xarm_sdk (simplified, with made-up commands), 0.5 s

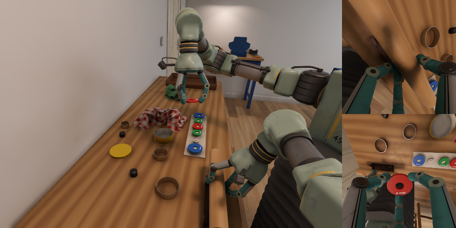R 444 -315 273, 0 23 -97, -82 -56 -13, 49, tips 0 -28 146, 25 15 146, -35 20 147. L 396 -91 85, 36 -22 -91, 84 -35 41, 26, tips 0 47 146, 5 -6 143, -5 -6 143. Base. Camera 646 235 513, -22 -86 -46, -97 24 3
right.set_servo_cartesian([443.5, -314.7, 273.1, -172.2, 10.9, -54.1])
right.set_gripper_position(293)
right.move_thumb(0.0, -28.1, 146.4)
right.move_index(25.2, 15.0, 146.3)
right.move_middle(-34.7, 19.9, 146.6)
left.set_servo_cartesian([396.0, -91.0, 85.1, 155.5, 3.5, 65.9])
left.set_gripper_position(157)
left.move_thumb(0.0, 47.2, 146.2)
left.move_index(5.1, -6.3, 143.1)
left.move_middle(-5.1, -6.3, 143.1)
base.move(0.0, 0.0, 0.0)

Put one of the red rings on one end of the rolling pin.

right.set_servo_cartesian([478.9, -269.1, 324.1, -165.1, 12.9, -40.2])
right.set_gripper_position(204)
right.move_thumb(0.0, -23.3, 145.1)
right.move_index(18.5, 12.5, 144.3)
right.move_middle(-26.4, 14.4, 144.6)
left.set_servo_cartesian([423.6, -94.4, 164.1, 152.7, 26.3, 72.3])
left.set_gripper_position(134)
left.move_thumb(0.0, 17.8, 138.4)
left.move_index(-17.7, 10.0, 123.4)
left.move_middle(17.7, 10.1, 123.4)
base.move(0.1, -0.1, 0.0)
